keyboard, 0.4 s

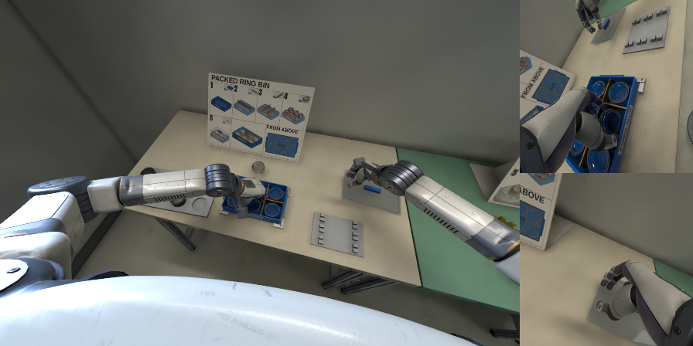R 334 603 403, -24 97 8, 33 0 94, 29, tips 15 25 125, 23 69 126, 6 69 125, -10 40 66, -21 39 59. L -22 631 316, -6 100 -4, -86 -7 -51, 34, tips 15 -13 124, 15 -80 125, 7 -45 63, -10 -43 56, -22 -42 51. Base. Head 9 54. Camera 672, 0 81 58, 100 0 0

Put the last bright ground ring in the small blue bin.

L> d5 r36 w39 i1 l1 z10 thumb 0 7 0 index 0 -8 0 middle 0 1 9 ring 0 2 6 little 0 2 4
